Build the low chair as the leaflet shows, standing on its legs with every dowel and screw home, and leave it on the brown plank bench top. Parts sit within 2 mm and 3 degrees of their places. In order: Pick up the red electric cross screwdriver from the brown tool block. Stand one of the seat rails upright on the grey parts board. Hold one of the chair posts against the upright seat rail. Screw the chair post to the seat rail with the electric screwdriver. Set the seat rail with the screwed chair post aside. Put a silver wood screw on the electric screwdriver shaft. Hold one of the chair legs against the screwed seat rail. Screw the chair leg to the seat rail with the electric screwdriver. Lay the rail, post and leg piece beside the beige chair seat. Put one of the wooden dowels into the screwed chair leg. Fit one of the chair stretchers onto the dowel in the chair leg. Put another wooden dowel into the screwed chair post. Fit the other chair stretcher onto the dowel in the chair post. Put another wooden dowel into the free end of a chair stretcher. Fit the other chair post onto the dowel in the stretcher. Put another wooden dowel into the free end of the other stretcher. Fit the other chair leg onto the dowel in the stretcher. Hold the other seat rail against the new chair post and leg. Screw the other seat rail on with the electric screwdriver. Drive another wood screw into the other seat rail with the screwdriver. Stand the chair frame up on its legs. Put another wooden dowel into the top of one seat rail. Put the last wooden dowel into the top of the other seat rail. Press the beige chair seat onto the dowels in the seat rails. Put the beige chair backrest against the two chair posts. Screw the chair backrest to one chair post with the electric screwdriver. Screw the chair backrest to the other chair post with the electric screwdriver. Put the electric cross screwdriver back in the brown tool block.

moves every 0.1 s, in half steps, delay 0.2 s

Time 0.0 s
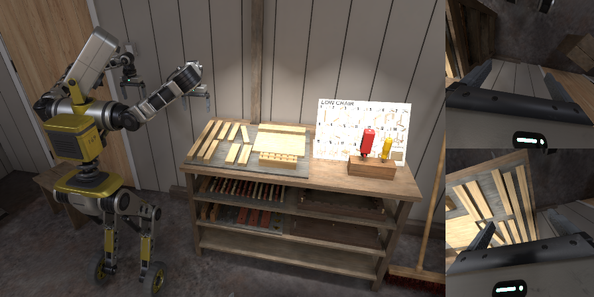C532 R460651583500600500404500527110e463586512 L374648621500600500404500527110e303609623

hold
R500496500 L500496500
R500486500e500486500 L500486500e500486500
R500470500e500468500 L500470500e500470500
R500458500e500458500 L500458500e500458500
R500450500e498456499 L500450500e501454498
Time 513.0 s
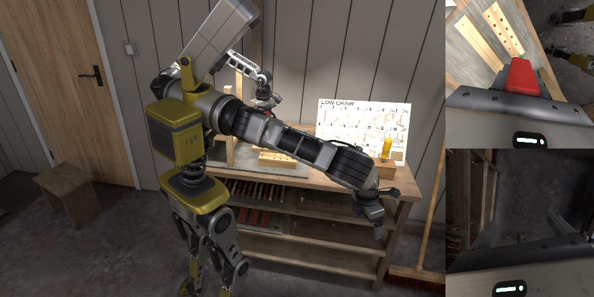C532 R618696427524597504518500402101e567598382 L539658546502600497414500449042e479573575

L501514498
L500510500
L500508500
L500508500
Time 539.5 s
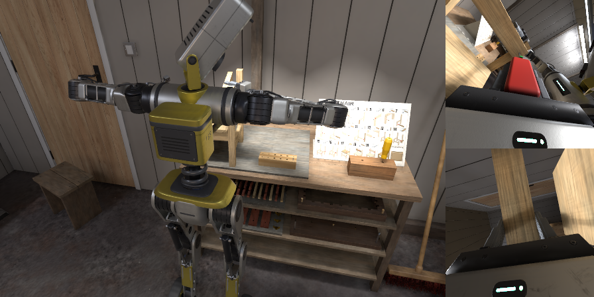C532 R498619567427500568500600500060e594616484 L459619557597499475482428433042e352598528

R476498504
hold
hold
hold
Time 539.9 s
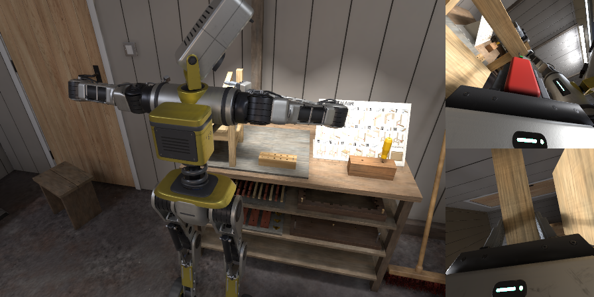C532 R498619567427501568500600499060e594616485 L460619557597499476482428433042e352598528

L524496489
R472498503 L526496490
L526496490
hold
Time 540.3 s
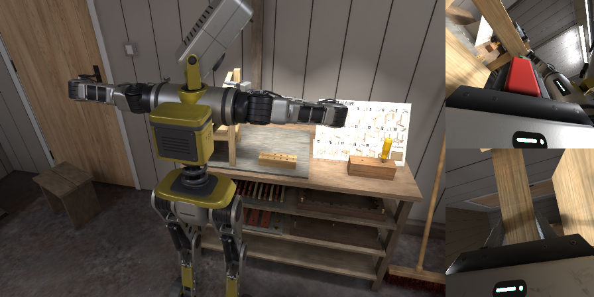C532 R498619568427500568500600500060e594616485 L460619557597499476482428433042e352598528

hold
hold
hold
R482498500 L516496493
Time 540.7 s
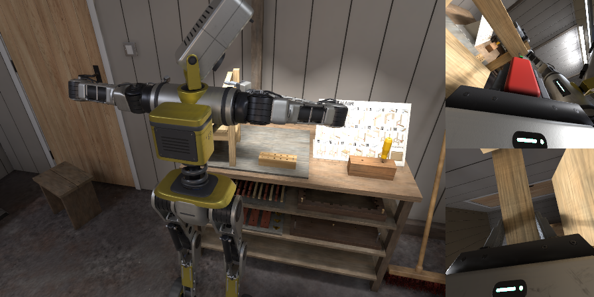C532 R498619568427501568501600500060e594616485 L460619557597499476482427433042e352598528

R488498498 L507496495
R494498498 L503496497
R497498497 L498496499
L492498501
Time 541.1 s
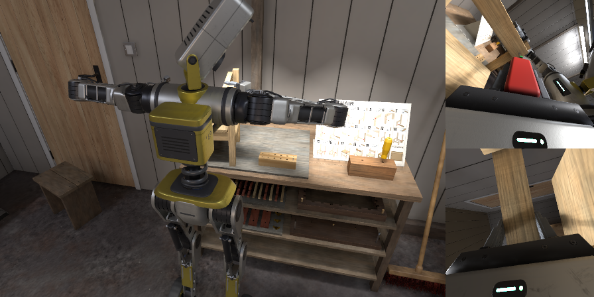C532 R498619567428501569501600500060e594616485 L460618557597499476482429432042e352598527

L482498503
L467498509
L454498512
L446498513
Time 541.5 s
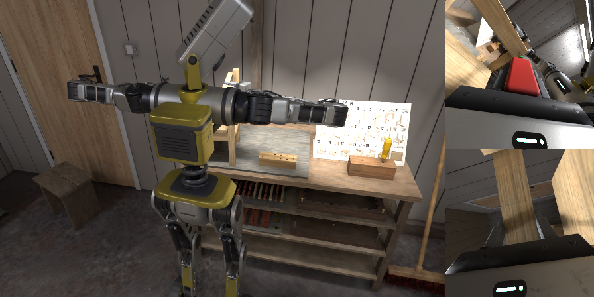C532 R498619567428501570501600499060e594615485 L457618557597499476482430431042e350599524

L445498514
L456500510
L471500504
L486498501
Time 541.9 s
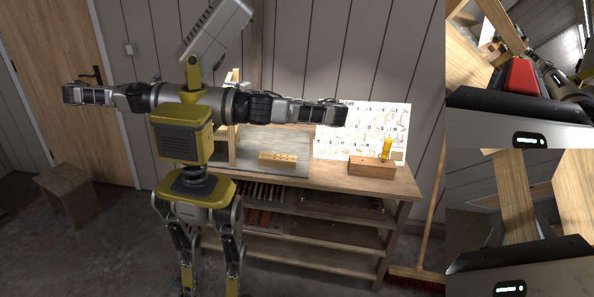C532 R498619567428501570501600499060e594615485 L445618560597499476483430431042e348600518

hold
hold
hold
hold
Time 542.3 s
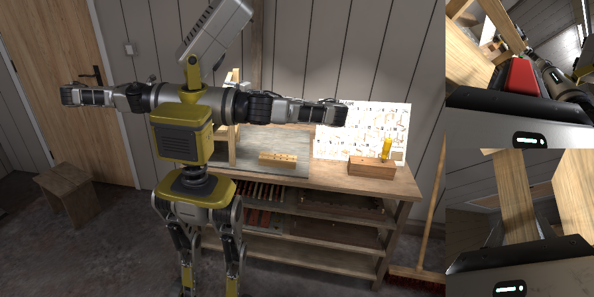C532 R498619567428501570501600499060e594615485 L443618561597499476482429431042e348600518

R497498500502502501540 L500486500
R497500500502502501540 L500468500
R498508499502502501530 L500444500
R497514500 L498424499
R499518502 L498414499
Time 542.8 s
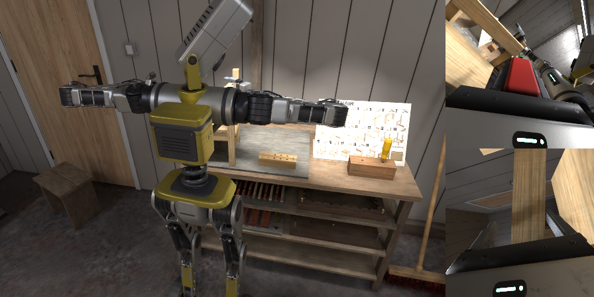C532 R498620567428501570500600499105e594616484 L443611561597499476483429431042e348600516

R501516498 L500412500
R507512495 L500412500
R512506489 L500418500
R521502481 L500438500
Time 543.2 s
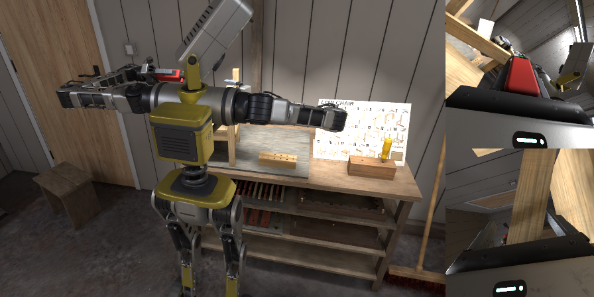C532 R498623566429500570500600500105e593620482 L443592561597499476483429431042e347599515

R527500476 L500458500
R528500479 L500478500
R524498486
R525500497
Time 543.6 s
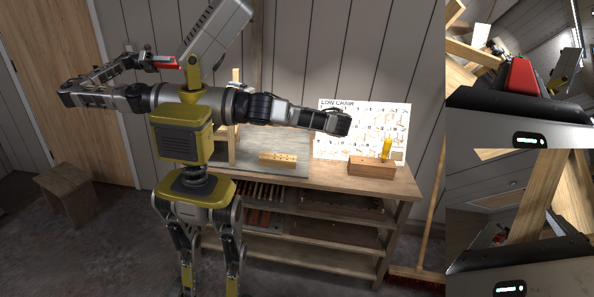C532 R504623562429500570500600500105e595620474 L443583561597499476483429431042e348598517

R531500510
R539500522
R546500529
R541500528
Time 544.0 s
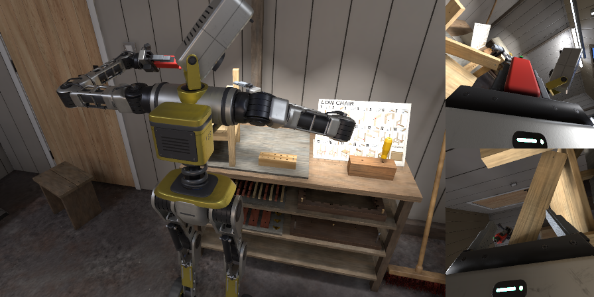C532 R510623564429500570500600500105e595621469 L443583561597499476482429431042e348598517

R532500521
R517500511
hold
hold
